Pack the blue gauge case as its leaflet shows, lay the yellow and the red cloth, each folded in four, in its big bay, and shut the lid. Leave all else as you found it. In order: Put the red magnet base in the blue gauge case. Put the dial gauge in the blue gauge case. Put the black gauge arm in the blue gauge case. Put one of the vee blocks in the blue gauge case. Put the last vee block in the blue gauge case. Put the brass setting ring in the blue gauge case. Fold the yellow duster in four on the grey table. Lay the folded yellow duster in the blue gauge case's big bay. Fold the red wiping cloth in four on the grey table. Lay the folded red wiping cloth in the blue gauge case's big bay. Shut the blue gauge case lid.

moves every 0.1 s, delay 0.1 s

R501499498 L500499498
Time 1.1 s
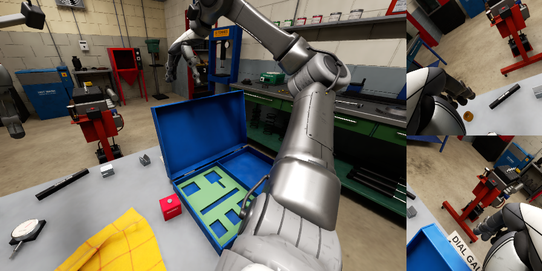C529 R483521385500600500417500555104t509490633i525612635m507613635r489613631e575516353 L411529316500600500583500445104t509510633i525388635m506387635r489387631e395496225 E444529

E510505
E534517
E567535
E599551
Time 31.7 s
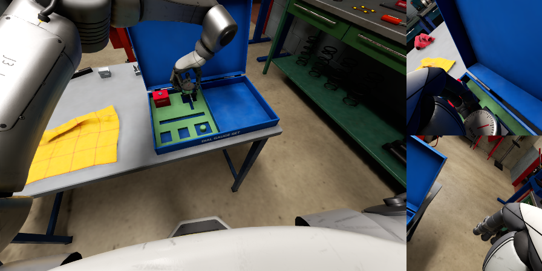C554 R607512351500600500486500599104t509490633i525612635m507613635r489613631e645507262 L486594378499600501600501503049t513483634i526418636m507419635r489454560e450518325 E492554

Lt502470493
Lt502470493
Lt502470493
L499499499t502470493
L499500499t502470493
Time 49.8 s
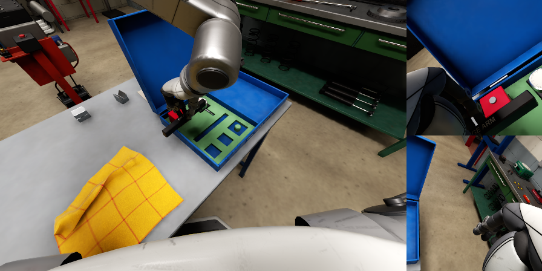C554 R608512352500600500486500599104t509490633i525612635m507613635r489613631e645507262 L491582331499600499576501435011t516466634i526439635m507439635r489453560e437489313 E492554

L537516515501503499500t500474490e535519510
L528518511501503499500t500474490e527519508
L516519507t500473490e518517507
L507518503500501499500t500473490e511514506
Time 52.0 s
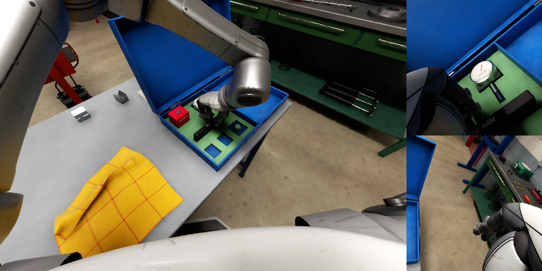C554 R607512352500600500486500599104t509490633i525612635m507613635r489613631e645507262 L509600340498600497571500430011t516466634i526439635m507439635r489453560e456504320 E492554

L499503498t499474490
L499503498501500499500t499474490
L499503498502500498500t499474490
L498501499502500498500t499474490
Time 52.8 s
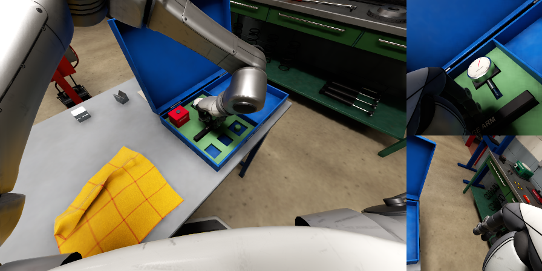C554 R607512352500600500486500599104t509490633i525612635m507613635r489613631e645507262 L509604340500600500571500430011t516466634i526439635m507439635r489453560e456506321 E492554

Lt499474490m499515492
L499499499t499480493i498509497m499511494
Lt499493498i499503499m500504498
Lt500501500i500499500m499500500
Lm500499500
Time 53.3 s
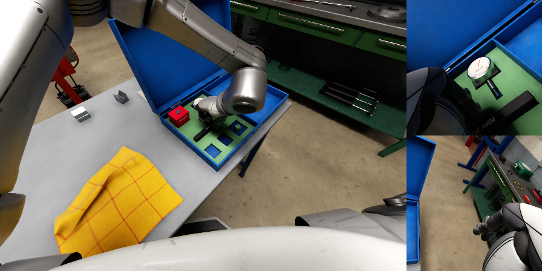C554 R607512352500600500486500599104t509490633i525612635m507613635r489613631e645507262 L509604340500600500571500430012t516467634i525438635m507438635r489453560e456506321 E492554

Li500499500
Lt500500499m500499500
Lt500502500i500497500m500497500
Lt499504500i500493500m500493500r500501503
Lm500493500r500501505
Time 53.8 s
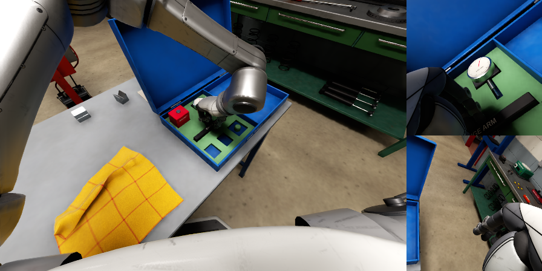C554 R607512352500600500486500599104t509490633i525612635m507613635r489613631e645507262 L509604340500600500571500430017t515469634i526436635m507436635r489453560e456506321 E492554

Lt500501500r500501506
Lt500498500r500501506
Lr500501505
Lr500502504
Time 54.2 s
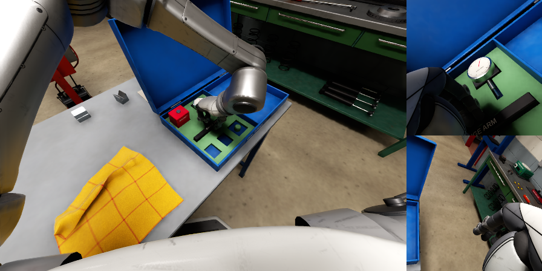C554 R607512352500600500486500599104t509490633i525612635m507613635r489613631e645507262 L509604340500600500571500430025t515471634i526430635m507429635r489455567e456506321 E492554

hold
hold
L499496498t499503500i500496500m500496500
L499491498t499507500i500492500m500493500
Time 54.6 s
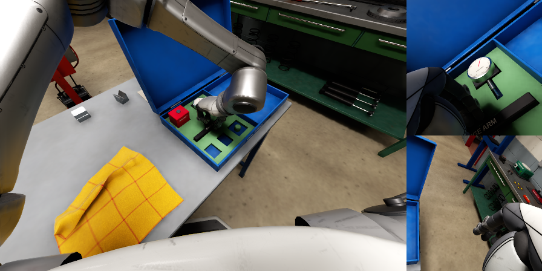C554 R607512352500600500486500599104t509490633i525612635m507613635r489613631e645507262 L509604340500600500571500430024t515470634i526430635m507429635r489457571e456506321 E492554

L499484499t498510500i500490500m500490500
L499478498t498510500i500489500m500489500
L495474496500496499500t499509500i500491500m500491500
L490472493500492499500
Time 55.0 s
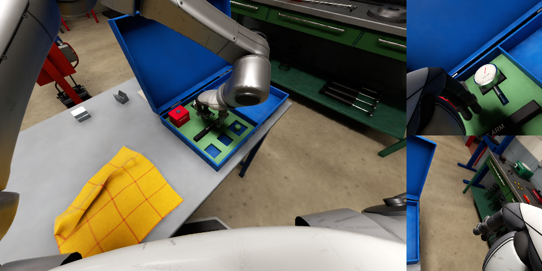C554 R607512352500600500486500599104t509490633i525612635m507613635r489613631e645507262 L509596339500600500571500430048t513481634i526417635m507417635r489457571e454502319 E492554

L484474488500486500500
L478478483500481500500
L472481479499476500500
L468482478499473501500e484489494
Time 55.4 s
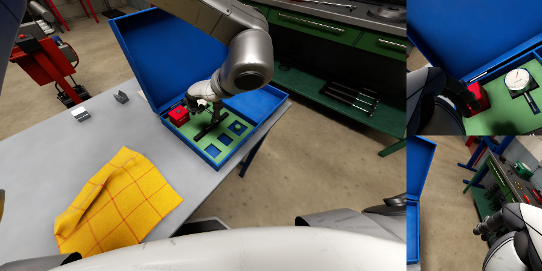C554 R607512352500600500486500599104t509490633i525612635m507613635r489613631e645507262 L501586334501600501586499449056t513485634i526413635m507413635r489457571e449495317 E492554

L467483477499472501500
L467483476500471500500
L467483476500472500500
L466483477499472501500
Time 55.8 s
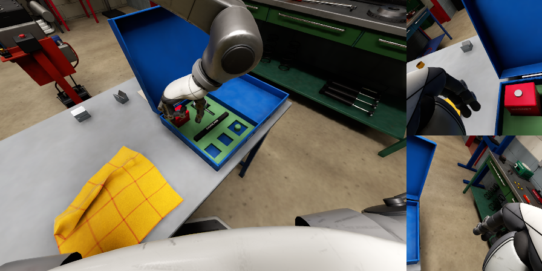C554 R607512352500600500486500599104t509490633i525612635m507613635r489613631e644507262 L487578324501600502599499488056t513485634i526413635m507413635r489457571e440490314 E492554

L466484477498471501500
L467484476499471500500e469491489
L467483476499471500500e466490485
L467483476499471501500
